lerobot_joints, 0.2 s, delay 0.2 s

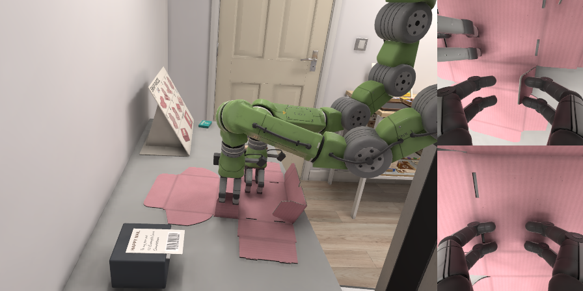R joints -19 -5 41 63 139 120 67, 476 -63 1, 1 1 -100, -1 100 1, 44, tips 19 -29 131, 18 31 131, -18 31 131, -18 -29 131. L joints -10 16 21 67 145 130 55, 550 65 54, -1 -20 -98, 2 98 -20, 42, tips 18 29 130, 18 -29 130, -18 -29 131, -18 28 130. Torso joints 744. Base. Camera 563 852 543, 3 -92 -40, -100 -6 6
{"right_j1.pos": -18.6, "right_j2.pos": -5.5, "right_j3.pos": 40.5, "right_j4.pos": 62.7, "right_j5.pos": 139.2, "right_j6.pos": 120.2, "right_j7.pos": 67.1, "right_grip.pos": 35, "right_thumb_x.pos": 19.0, "right_thumb_y.pos": -29.2, "right_thumb_z.pos": 130.7, "right_index_x.pos": 18.4, "right_index_y.pos": 31.0, "right_index_z.pos": 130.5, "right_middle_x.pos": -18.4, "right_middle_y.pos": 30.7, "right_middle_z.pos": 130.7, "right_ring_x.pos": -18.4, "right_ring_y.pos": -29.5, "right_ring_z.pos": 130.5, "left_j1.pos": -9.6, "left_j2.pos": 15.9, "left_j3.pos": 21.4, "left_j4.pos": 67.4, "left_j5.pos": 145.4, "left_j6.pos": 129.5, "left_j7.pos": 54.7, "left_grip.pos": 33, "left_thumb_x.pos": 18.5, "left_thumb_y.pos": 28.9, "left_thumb_z.pos": 130.2, "left_index_x.pos": 18.4, "left_index_y.pos": -29.1, "left_index_z.pos": 130.4, "left_middle_x.pos": -18.4, "left_middle_y.pos": -29.0, "left_middle_z.pos": 130.7, "left_ring_x.pos": -18.4, "left_ring_y.pos": 28.3, "left_ring_z.pos": 129.6, "t1.pos": 743.7, "forward.pos": 0.0, "left.pos": 0.0, "turn_left.pos": 0.0}

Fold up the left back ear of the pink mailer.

{"right_j1.pos": -18.7, "right_j2.pos": -4.9, "right_j3.pos": 38.6, "right_j4.pos": 62.0, "right_j5.pos": 140.5, "right_j6.pos": 117.7, "right_j7.pos": 68.6, "right_grip.pos": 43, "right_thumb_x.pos": 19.2, "right_thumb_y.pos": -30.1, "right_thumb_z.pos": 132.8, "right_index_x.pos": 18.4, "right_index_y.pos": 39.8, "right_index_z.pos": 135.5, "right_middle_x.pos": -18.4, "right_middle_y.pos": 31.2, "right_middle_z.pos": 131.6, "right_ring_x.pos": -18.4, "right_ring_y.pos": -29.6, "right_ring_z.pos": 132.5, "left_j1.pos": -14.9, "left_j2.pos": 19.5, "left_j3.pos": 16.7, "left_j4.pos": 63.8, "left_j5.pos": 146.4, "left_j6.pos": 121.7, "left_j7.pos": 63.2, "left_grip.pos": 34, "left_thumb_x.pos": 18.5, "left_thumb_y.pos": 30.0, "left_thumb_z.pos": 130.7, "left_index_x.pos": 18.4, "left_index_y.pos": -29.9, "left_index_z.pos": 130.4, "left_middle_x.pos": -18.4, "left_middle_y.pos": -29.2, "left_middle_z.pos": 130.6, "left_ring_x.pos": -18.4, "left_ring_y.pos": 30.6, "left_ring_z.pos": 131.0, "t1.pos": 742.9, "forward.pos": 0.1, "left.pos": 0.2, "turn_left.pos": 0.0}
